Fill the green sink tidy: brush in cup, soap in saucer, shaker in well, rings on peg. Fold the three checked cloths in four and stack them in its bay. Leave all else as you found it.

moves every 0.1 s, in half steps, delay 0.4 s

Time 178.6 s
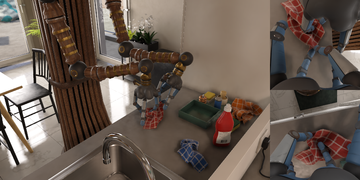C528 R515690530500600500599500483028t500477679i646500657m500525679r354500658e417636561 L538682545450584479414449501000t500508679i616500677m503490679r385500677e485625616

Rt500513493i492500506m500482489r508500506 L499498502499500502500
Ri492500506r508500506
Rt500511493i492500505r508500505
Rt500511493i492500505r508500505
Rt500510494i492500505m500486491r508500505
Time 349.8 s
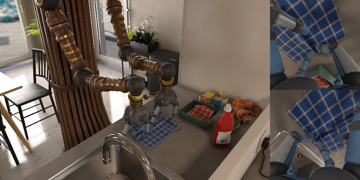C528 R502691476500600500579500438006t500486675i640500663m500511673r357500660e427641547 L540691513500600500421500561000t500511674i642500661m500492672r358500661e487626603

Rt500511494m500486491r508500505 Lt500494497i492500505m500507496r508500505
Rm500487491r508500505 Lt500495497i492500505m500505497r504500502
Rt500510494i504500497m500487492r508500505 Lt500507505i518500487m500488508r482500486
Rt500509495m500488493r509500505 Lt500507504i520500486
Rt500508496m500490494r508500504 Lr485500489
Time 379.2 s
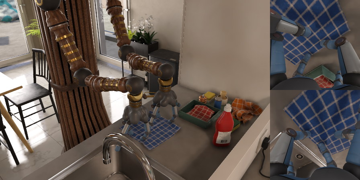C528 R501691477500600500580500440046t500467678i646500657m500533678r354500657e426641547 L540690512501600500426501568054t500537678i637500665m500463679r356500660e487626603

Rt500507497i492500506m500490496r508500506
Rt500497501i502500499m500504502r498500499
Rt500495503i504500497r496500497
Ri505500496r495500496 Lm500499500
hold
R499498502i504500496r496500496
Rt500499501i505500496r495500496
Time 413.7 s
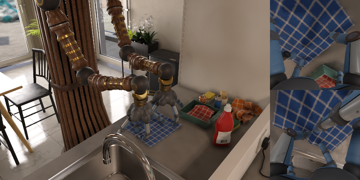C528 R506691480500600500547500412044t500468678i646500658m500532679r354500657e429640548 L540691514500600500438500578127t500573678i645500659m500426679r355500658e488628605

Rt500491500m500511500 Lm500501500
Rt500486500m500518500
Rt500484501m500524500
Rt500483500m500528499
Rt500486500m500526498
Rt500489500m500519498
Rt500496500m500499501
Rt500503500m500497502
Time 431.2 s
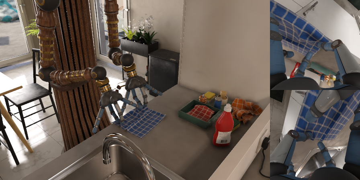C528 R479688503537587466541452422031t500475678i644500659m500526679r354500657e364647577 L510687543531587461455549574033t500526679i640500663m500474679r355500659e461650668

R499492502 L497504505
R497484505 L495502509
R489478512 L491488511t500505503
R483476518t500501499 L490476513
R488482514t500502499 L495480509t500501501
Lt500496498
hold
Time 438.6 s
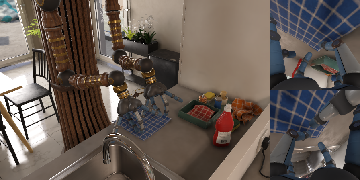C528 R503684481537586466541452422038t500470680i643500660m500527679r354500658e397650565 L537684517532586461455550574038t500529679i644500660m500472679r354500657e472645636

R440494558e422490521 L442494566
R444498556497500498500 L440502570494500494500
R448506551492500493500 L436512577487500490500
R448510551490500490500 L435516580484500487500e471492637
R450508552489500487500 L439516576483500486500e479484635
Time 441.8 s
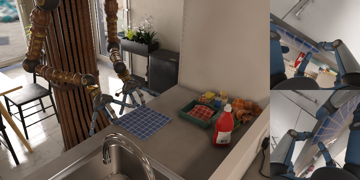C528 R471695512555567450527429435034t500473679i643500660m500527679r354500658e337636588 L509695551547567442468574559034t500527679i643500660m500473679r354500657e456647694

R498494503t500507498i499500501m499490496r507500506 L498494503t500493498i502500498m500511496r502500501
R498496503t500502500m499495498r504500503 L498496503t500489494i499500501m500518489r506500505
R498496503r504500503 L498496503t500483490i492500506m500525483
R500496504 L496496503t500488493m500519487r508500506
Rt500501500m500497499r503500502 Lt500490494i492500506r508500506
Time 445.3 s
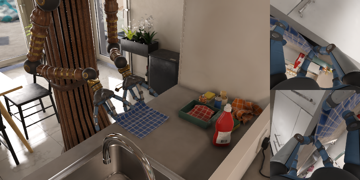C528 R472687512550573453531434432000t500491676i615500677m500508675r384500676e340638585 L509687551544573447464568564000t500508675i615500677m500491676r385500677e457648691

R520470484509500509500 L520470481511498509500
R520472481509500512500 L520472481510498510500
R522476480511500513500 L522476480512498511500
R525480480511502513500 L523480479513498510500
R523480479511502513500 L523480479513498510500
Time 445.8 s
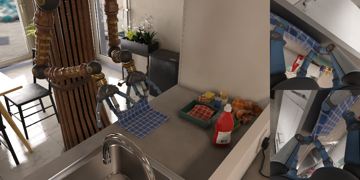C528 R478679506543581461537445426000t500492676i615500677m500507675r384500676e357645579 L515679546538581456457558570000t500508675i615500677m500491676r385500677e460650673

R523478479512500511500 L522478478514498512500
R523478479511500513500 L522478478512498511500
R523484479511502513500 L523484479512496511500
R525492480511502513500 L525492480512496511500
R523496479511500513500 L523498479512498511500
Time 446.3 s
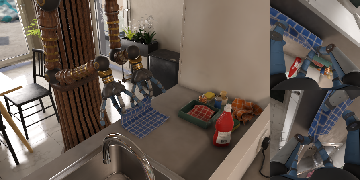C528 R484673500533590470543458420000t500492676i615500677m500507675r384500676e378650572 L521673539529590467451544575000t500508675i615500677m500491676r385500677e466649653

R523498479511500513500 L523500479512498511500
R523500479510500510500 L523500479512498511500
R523500479510500510500 L522500480512498511500
R522504480511500513500 L522504480513498510500
R521510482509502512500 L521510482511498509500
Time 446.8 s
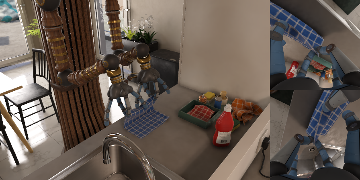C528 R489672494523595479546471416000t500492676i615500677m500507675r384500676e396650565 L526672534521595477445531578000t500508675i615500677m500491676r385500677e471646639

R520514484509502509500 L520516484509498509500
R520516484509500509500 L519516483509498509500e515478456
R519516483509500509500 L519516483509498509500
R519516483509500509500 L517516482509498509500
R518518485509500509500 L519518483509498509500
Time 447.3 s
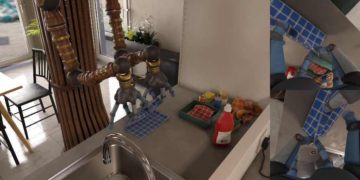C528 R496674488512599489548485414000t500492676i615500677m500507675r384500676e413647558 L532674528512599489442516580000t500507675i615500677m500491676r385500677e477640624

R518522485509500509500 L518522485509498509500
R517524486509500509500 L516524488509498509500
R516522488507500508500 L516524488507498508500
R512516491505500507500 L512516491506498506500
L505506496
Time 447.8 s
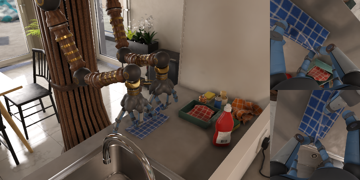C528 R501681483502600499549499413000t500492676i615500677m500507675r384500676e426642550 L538681522501600499439501579000t500507675i615500677m500491676r385500677e484632610

hold
hold
hold
hold
R504502497500502500500 L504502500503496504500
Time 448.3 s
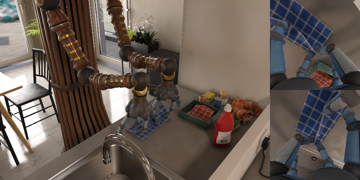C528 R504685480496600504549505413000t500492676i615500677m500507675r384500676e432639547 L540685519496600504438494578000t500508675i615500677m500491676r385500677e488627605

R506504494501504503500 L508502498506492506500
R507504495501506503500 L509502496506492506500
R506502497 L507502495504492505500
R503500499500502500500 L503500499503496504500
hold
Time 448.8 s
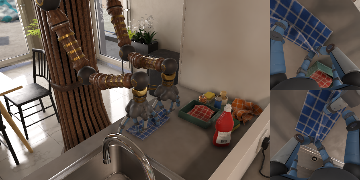C528 R504685480496600504548506412000t500492676i615500677m500508675r384500676e433638546 L541685519494600506436491576000t500508675i615500677m500491676r385500677e489626602

L500498504
hold
hold
hold
R502498501t500511493i503500499m500483488r498500499 L502498501t500490493i503500499m500518487r497500499
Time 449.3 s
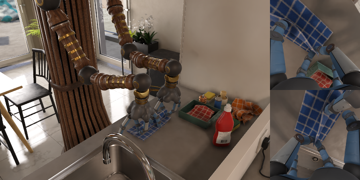C528 R505686479495600505546506411000t500492676i615500677m500508675r384500676e434638546 L542686518491599508434488574000t500508675i615500677m500491676r385500677e491623600

R503496499t500498498i513500493m500498496r487500494 L503498499t500503499i512500494m500504495r486500493
R505496498t500484502i525500485m500516502r477500487 L504498497t500517503i522500488m500486502r479500488
R505498498t500479503m500522504r479500487 L503498499t500521504i521500487m500480503r483500490
R504498497t500481504i515500490m499522506r484500489 L504498500t500519504i516500489m500479505r484500489
R503498499t500491502i510500492m499512503r490500491 L505498498t500508502i512500491m500488503r488500490
R504500500t500498501i506500495m500504501 L504498497m500496501
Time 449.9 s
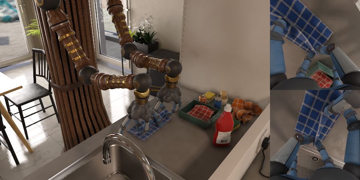C528 R506686478495600505546506411000t500490675i623500673m501508674r376500673e434637545 L543686517491599508434488574000t500510674i622500674m500490675r377500673e491622599

R504500500 L503498499
R503498499 L503498499r497500497
R503496499r499500500 L503498499r497500497
R503496499 L502498501r497500497
Lr497500497
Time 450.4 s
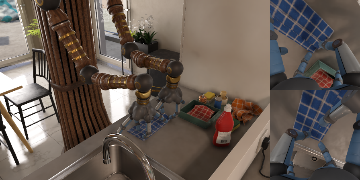C528 R507686477495600505546506411041t500470679i645500658m500530679r356500658e436636544 L544686516491599508434488574040t500530679i645500658m500470679r359500662e492621598

Lr497500497
Lr497500497
hold
Lr495500496
R500498504 Lr494500495
L500498504
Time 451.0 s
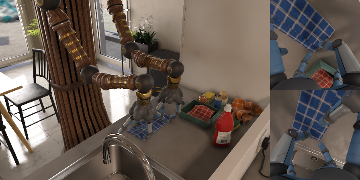C528 R508686476495600505546506411041t500470679i645500658m500530679r354500658e437636544 L544686516491599508434488574040t500530679i646500658m500470679r363500665e493620597

Lr495500496
Lr495500496
Lr495500496
Lr497500497
R493494508494500494500 L494496506496498495500
R483488514485498485500 L489492512489498487500
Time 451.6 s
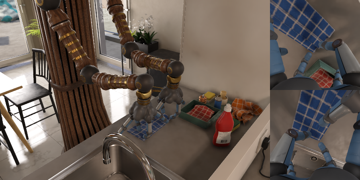C528 R508686477495600505546506411041t500470679i645500658m500530679r354500658e437636544 L545686516491599508434488574040t500530679i646500658m500470679r360500663e493620598

R474484518479498477500 L486490517485498482500
R473482519477498476500 L485488519483498481500
R477490517479498477500 L486490517483500481500
R481502510480498478500 L487494516483500481500
R483508506481498480500 L487496516482498483500
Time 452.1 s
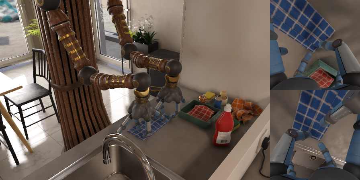C528 R507685477500600499547499412040t500470679i646500658m500530679r354500658e431639547 L544685516496600504433494574040t500530679i646500658m500470679r355500658e490624601

R482508508483498481500 L486500513481500480500
R482506511483500481500 L488502514481500480500
R482506511481500480500 L488504516481500480500
R486504508485498485500 L488504516481500480500
R493502505 L488504514481500480500
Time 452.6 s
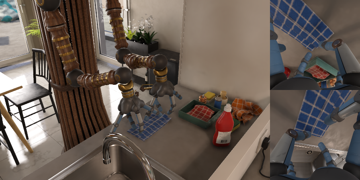C528 R501683480522595480545472415040t500470679i646500658m500530679r354500658e410648558 L540683520513598488433518572040t500530679i646500658m500470679r354500658e480637617

L490504510485500485500
L497502505493500492500
L501500503
hold
hold
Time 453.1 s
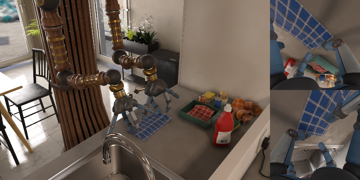C528 R498684481535588468541456420040t500470679i646500658m500530679r354500658e395650565 L538683523531590471438543566040t500530679i646500658m500470679r354500658e472645635

R508502493 L517504503
R516508484 L532512500
R512508486 L524512498
R503506495 L509508500
R500500500 L502500501
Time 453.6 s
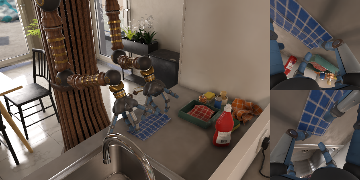C528 R498684481535588469541456420040t500470679i646500658m500530679r354500658e395650565 L537684523535588468440547565040t500530679i646500658m500470679r354500658e471646638

R502496501 L502496501
R504496500 L503496499
R505498498 L504498497
R506494497 L505494496
R504492497 L506492497
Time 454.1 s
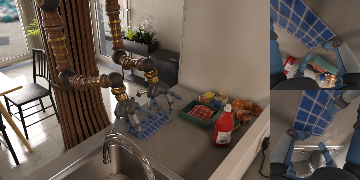C528 R500686478535588469541456420040t500470679i646500658m500530679r354500658e398650564 L542686522535588468440547565040t500530679i646500658m500470679r354500658e472645636

R504492497 L505492498
R505490498 L505492498
R506490497 L506492497
R507492495 L507492495
R510492494 L507492495
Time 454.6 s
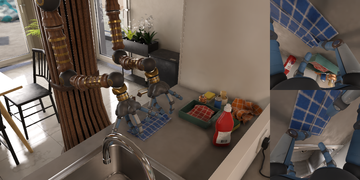C528 R502686476535588469541456420040t500470679i646500658m500530679r354500658e400649563 L544685521535588468440547565040t500530679i646500658m500470679r354500658e473645634

R510492494 L509492496
L505494498
hold
hold
hold
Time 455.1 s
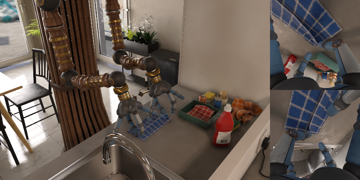C528 R504684474535588469541456420040t500470679i646500658m500530679r354500658e403649561 L546684519535588468440547565040t500530679i646500658m500470679r354500658e474644632

R503498502 L492506493502500497500
R507500499 L484510484505500496500
R508500498 L485508482506500494500
R505500498 L490502485506500494500
R507498499 L491500488505500496500
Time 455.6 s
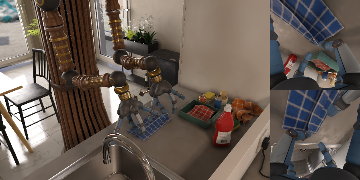C528 R505683474535588469541456420040t500470679i646500658m500530679r354500658e404649561 L546683518535588469440547565040t500530679i646500658m500470679r354500658e474643631

R507498499 L492500489503500495500
R508498498 L497500489
R507498495 L502498488500500496500
R508500493 L505496487498500495500
R508500493 L507498488497502496500
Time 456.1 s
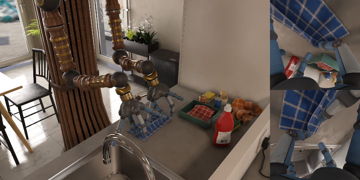C528 R507684473535588469541456420040t500470679i646500658m500530679r354500658e405649560 L543685514539588473442546567040t500530679i646500658m500470679r354500658e474642627

R508498493 L508498490
R508498493 L508498490
R508500493 L508498490
R508502493 L508498490
L506498494
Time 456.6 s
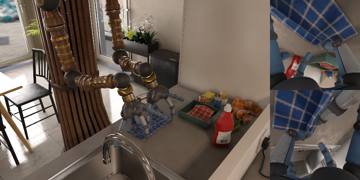C528 R509684471535588469541456420040t500470679i646500658m500530679r354500658e408648559 L544685510542586473445548568040t500530679i646500658m500470679r354500658e475641624

hold
hold
hold
R504500497 L503498499
R508502493 L507498495
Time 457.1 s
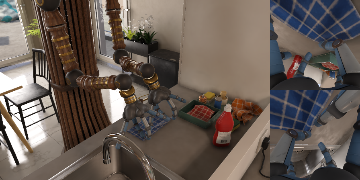C528 R511685468535588469541456420040t500470679i646500658m500530679r354500658e411647558 L546685506542586473445549568040t500530679i646500658m500470679r354500658e476639621

R509504491 L511498492
R508500490 L511494492
R509478489 L511478492
R507456483 L509464496t500502500m500497500
R485450473501500503500 L499464506501502503500t500504500m500496500
